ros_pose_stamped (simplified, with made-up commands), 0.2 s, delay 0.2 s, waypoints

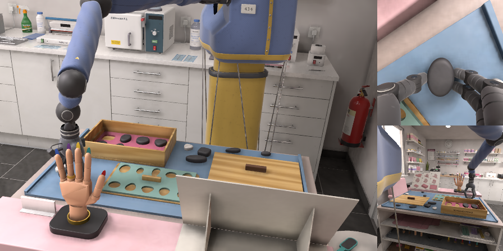R 767 -765 872, 0 0 -100, -76 -65 0, 48, tips 0 -36 176, 15 35 178, -15 35 178. Base. Camera 1942 -504 1629, -90 10 -42, 9 99 5
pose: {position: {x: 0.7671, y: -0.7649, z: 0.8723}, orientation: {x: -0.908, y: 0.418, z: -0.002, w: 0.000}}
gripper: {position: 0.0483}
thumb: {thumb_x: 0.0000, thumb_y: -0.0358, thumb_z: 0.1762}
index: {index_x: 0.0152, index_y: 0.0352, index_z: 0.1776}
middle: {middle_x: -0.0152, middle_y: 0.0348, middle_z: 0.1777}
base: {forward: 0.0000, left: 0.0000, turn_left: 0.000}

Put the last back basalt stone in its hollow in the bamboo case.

pose: {position: {x: 0.7585, y: -0.7540, z: 0.9226}, orientation: {x: -0.908, y: 0.418, z: -0.002, w: 0.000}}
gripper: {position: 0.0336}
thumb: {thumb_x: 0.0000, thumb_y: -0.0166, thumb_z: 0.1707}
index: {index_x: 0.0152, index_y: 0.0192, index_z: 0.1746}
middle: {middle_x: -0.0152, middle_y: 0.0206, middle_z: 0.1742}
